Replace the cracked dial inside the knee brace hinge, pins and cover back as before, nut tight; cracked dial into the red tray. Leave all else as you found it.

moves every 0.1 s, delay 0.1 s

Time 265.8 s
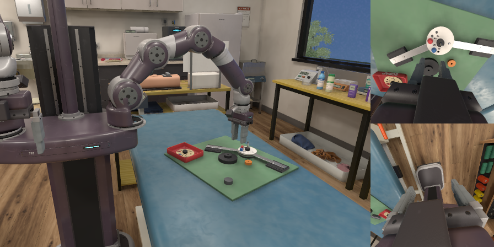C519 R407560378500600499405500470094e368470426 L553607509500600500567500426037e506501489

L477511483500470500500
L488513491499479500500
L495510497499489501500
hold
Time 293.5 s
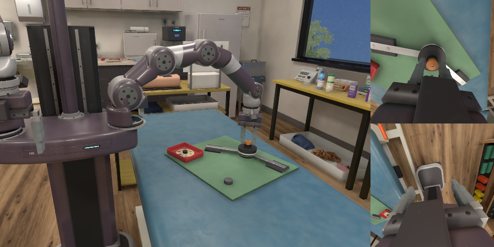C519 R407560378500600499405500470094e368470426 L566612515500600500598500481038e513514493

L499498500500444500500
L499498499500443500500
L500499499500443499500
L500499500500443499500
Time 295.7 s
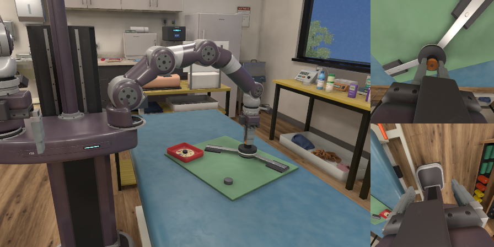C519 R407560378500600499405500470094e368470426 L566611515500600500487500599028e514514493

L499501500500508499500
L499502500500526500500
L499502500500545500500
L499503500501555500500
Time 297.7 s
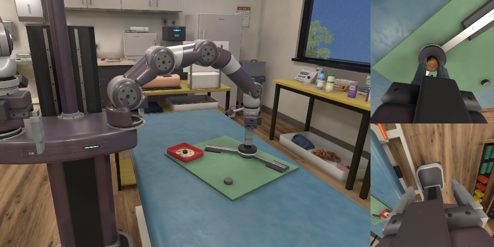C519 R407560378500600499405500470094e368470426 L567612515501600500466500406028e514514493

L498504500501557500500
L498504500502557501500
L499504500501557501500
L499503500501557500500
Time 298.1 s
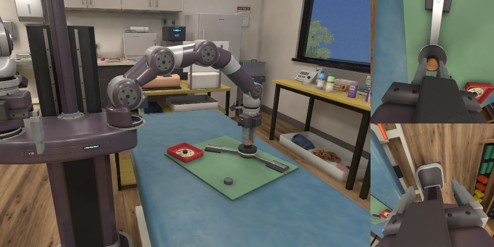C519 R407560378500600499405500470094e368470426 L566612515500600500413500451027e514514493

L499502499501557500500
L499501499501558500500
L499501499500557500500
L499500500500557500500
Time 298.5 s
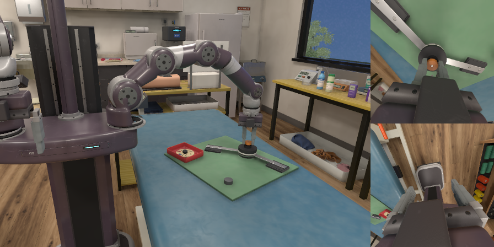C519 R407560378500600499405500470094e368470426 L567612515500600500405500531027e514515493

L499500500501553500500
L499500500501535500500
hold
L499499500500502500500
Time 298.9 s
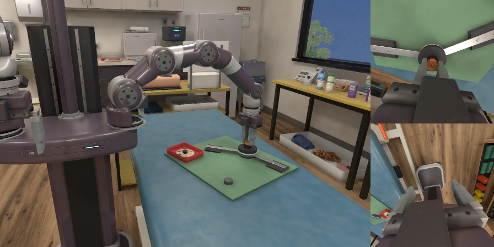C519 R407560378500600499405500470094e368470426 L567612515500600500439500579027e514515493

hold
hold
L499499499500500500511
hold
hold
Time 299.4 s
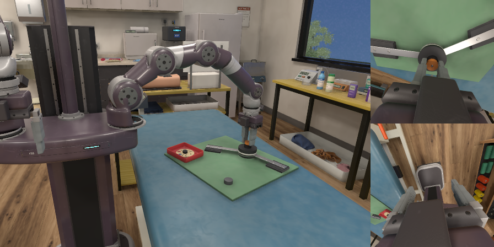C519 R407560378500600499405500470094e368470426 L566612515500600500439500580038e514514493

L499499500
L499499500500496500500
L499499500500477500500
L499499500500457500500
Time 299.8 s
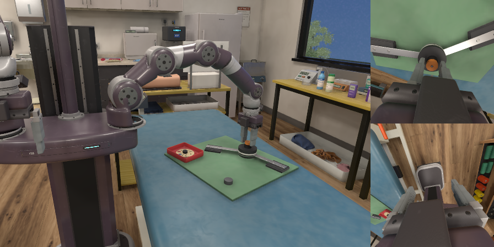C519 R407560378500600499405500470094e368470426 L566612515500600500435500576038e514514493

L499499500500446500500
L499499500500443500500
L499499500499443500500
L499499499499443500500
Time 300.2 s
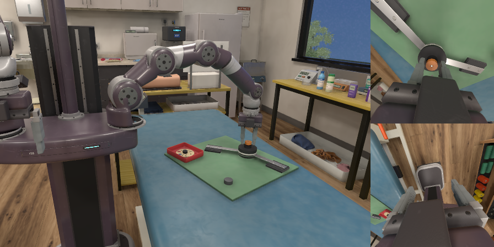C519 R407560378500600499405500470094e368470426 L566612515500600500400500509038e514514493

L500498499500443500500
L500498500500443500500
L499499500500444500500
L499499500499443500500
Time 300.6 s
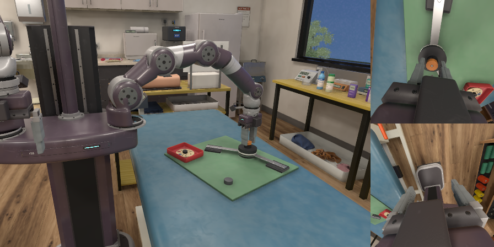C519 R407560378500600499405500470094e368470426 L566612515500600500426500433038e514514493

L499499499499443500500
L499499500499443500500
L499499500500444500500
L499498500500443500500
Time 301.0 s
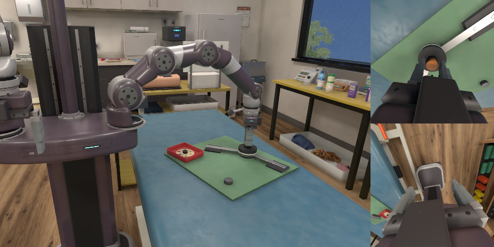C519 R407560378500600499405500470094e368470426 L566612515500600500498500400038e514514493

L499498499499443500500
L499499499499443500500
L500499500500444500500
L500499500500444500500
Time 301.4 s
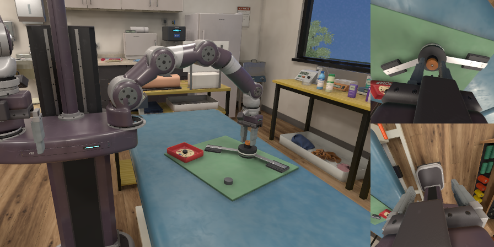C519 R407560378500600499405500470094e368470426 L566612515500600500572500431038e513514493

L499499500499443500500
L499499500499443499500
L499498500500443499500
L499498499500443500500
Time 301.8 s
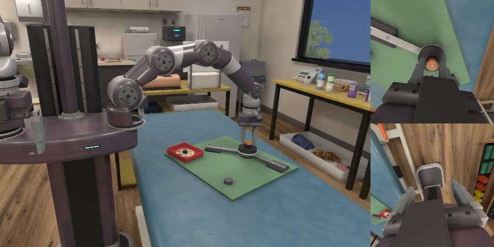C519 R407560378500600499405500470094e368470426 L566612515500600500600500506038e513514493

L499499499499443500500
L499499500499443500500
L499499500499443500500
L499499500500444500500
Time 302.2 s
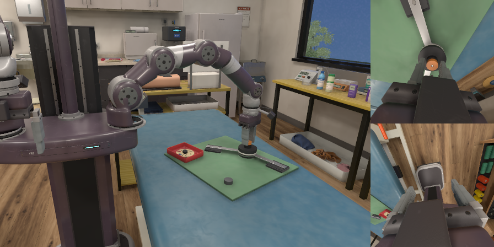C519 R407560378500600499405500470094e368470426 L566612515500600500564500577038e513514493

L500499500500443500500
L500498499500447500500
L499498499500466500500
L499499500500487500500
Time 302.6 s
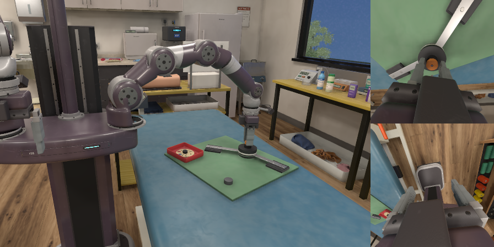C519 R407560378500600499405500470094e368470426 L566611515500600500492500600038e514514493

hold
L499499500500500500486
hold
hold
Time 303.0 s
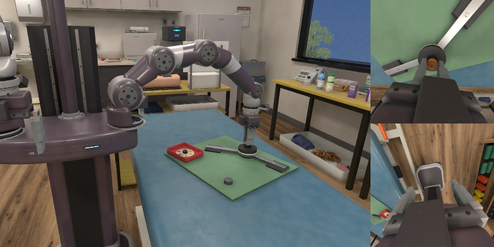C519 R407560378500600499405500470094e368470426 L566612515500600500487500599029e513514493

hold
L499499500500500500493
L499499500500500500504
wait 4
L500500500500503500500
L500501500500508500500
L499501500500526499500
L499502500500545499500
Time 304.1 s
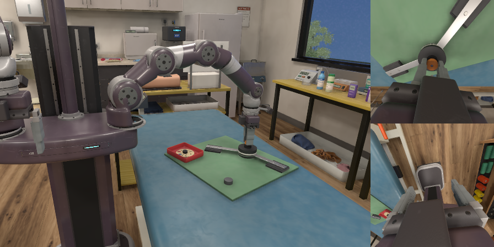C519 R407560378500600499405500470094e368470426 L566612515500600500492500600028e514514493

L499502499501555500500
L499503499501556500500
L499503499501557500500
L499504499500557500500
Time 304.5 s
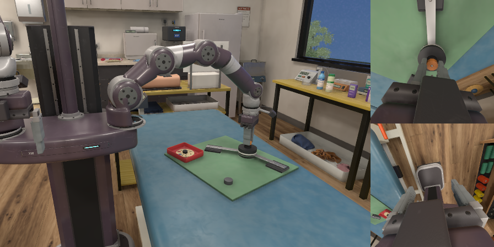C519 R407560378500600499405500470094e368470426 L566612515500600500559500581028e513514493

L499504499501557500500
L499504499501557500500
L499504499501557501500
L499504499500558501500
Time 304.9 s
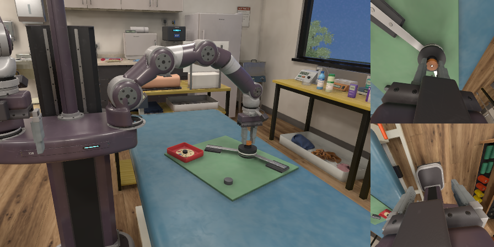C519 R407560378500600499405500470094e368470426 L566612515501600500599499513028e514514493

L499503499500558500500
L499503499500557500500
L499503499501557500500
L498503499501557500500
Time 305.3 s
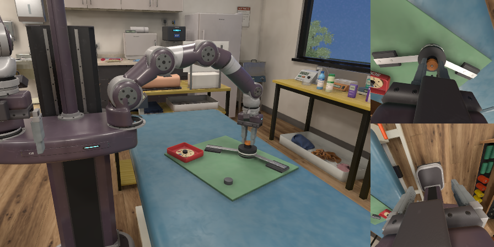C519 R407560378500600499405500470094e368470426 L567612515500600500577500436028e514515493

L498503499501557500500
L498503499501557501500
L498503499501557501500
L498503499500557500500
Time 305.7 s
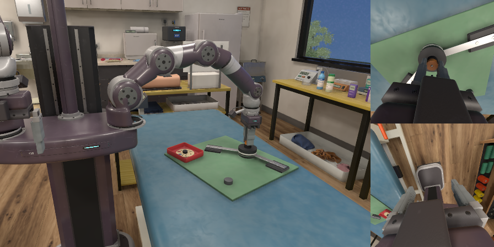C519 R407560378500600499405500470094e368470426 L567612515501600500506500400028e514514493

L499503500500557500500
L498503500501558500500
L498503500501557500500
L499503500501557500500
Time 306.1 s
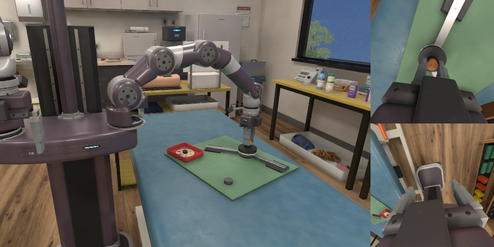C519 R407560378500600499405500470094e368470426 L567612515501600499432500427028e514515493

L499503500501557501500
L499502500501557500500
L499501500501557500500
L499500500501557500500
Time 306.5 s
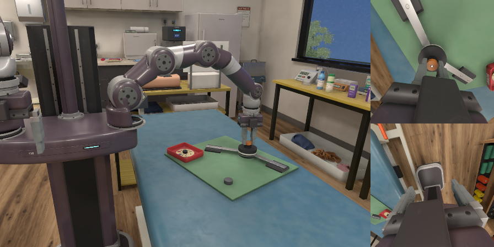C519 R407560378500600499405500470094e368470426 L566612515500600499400500500027e514515493

L499500500501557499500
L499499500501554499500
L499499500501535500500
hold
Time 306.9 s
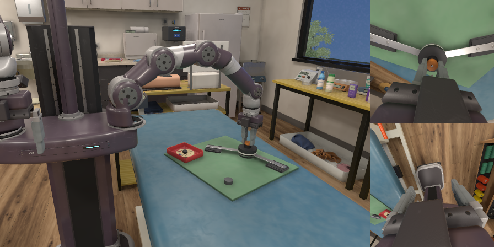C519 R407560378500600499405500470094e368470426 L566612515500600500436500577027e514515493

hold
hold
L499499500500500500511
hold
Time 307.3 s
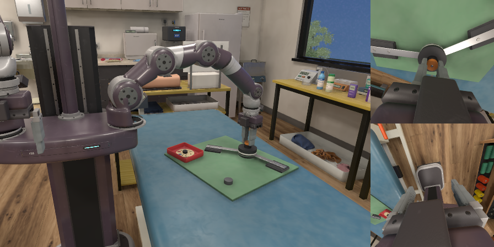C519 R407560378500600499405500470094e368470426 L566612515500600500439500580027e514515493

hold
hold
L499499499500488500500
L499499499500466500500
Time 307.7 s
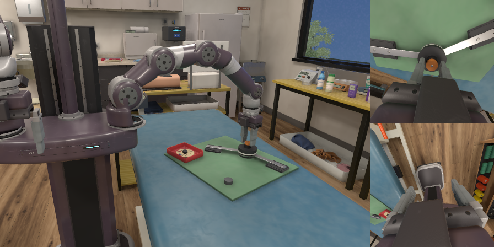C519 R407560378500600499405500470094e368470426 L566612515500600500438500579038e514515493

L499499500500450500500
L499499500500445500500
L499499500500444500500
L500499499500443500500
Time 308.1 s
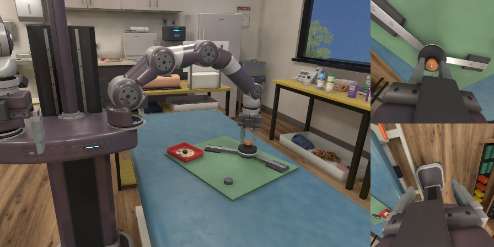C519 R407560378500600499405500470094e368470426 L566612515500600500402500521038e514515493

L500499499499443500500
L499499500499444500500
L499498500500444500500
L499498500500444500500
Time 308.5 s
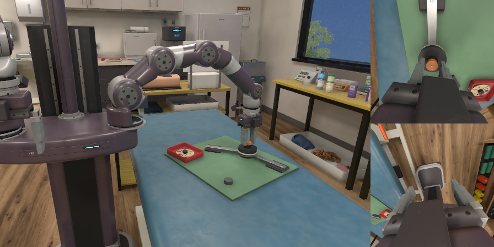C519 R407560378500600499405500470094e368470426 L566612515500600500418500443038e514515493

L499499499499444500500
L499499500499444500500
L499499500499443500500
L499499500500443500500
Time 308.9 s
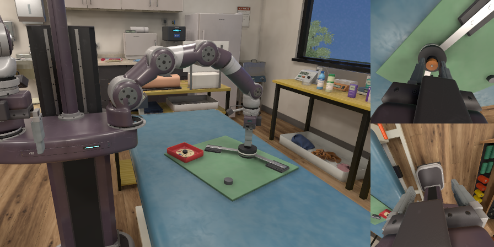C519 R407560378500600499405500470094e368470426 L566612515500600500485500401038e514514493

L499499500500444500500
L499498499499444500500
L499498499499444500500
L499499500499444500500
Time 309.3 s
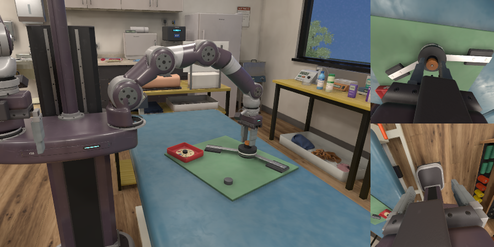C519 R407560378500600499405500470094e368470426 L566612515500600500562500422038e513514493

L500499500500456500500
L500499500500478500500
hold
hold
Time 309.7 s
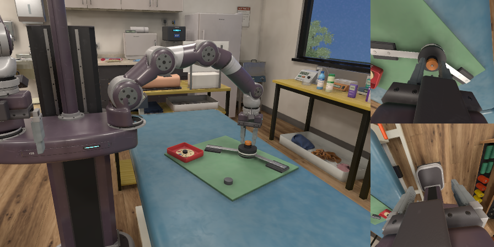C519 R407560378500600499405500470094e368470426 L566612515500600500592500461038e514514493

L499499500500500499462
hold
L499499500500500500500
hold
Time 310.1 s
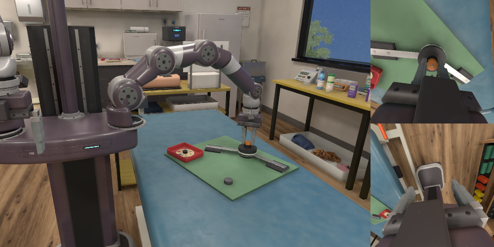C519 R407560378500600499405500470094e368470426 L566612515500600500592500461028e514514493

hold
hold
L499504499500508500500
L499509499500518500500
L499510499500531500500
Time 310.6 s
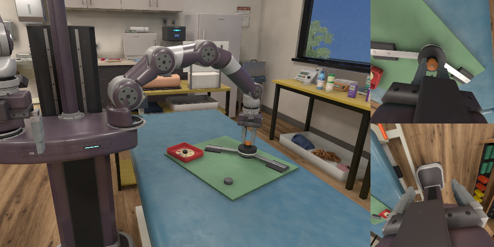C519 R407560378500600499405500470094e368470426 L566612515500600500591500458028e514515493

L499511499500542500500
L499511499501548500500
L499512499501549501500
L499512499500549501500
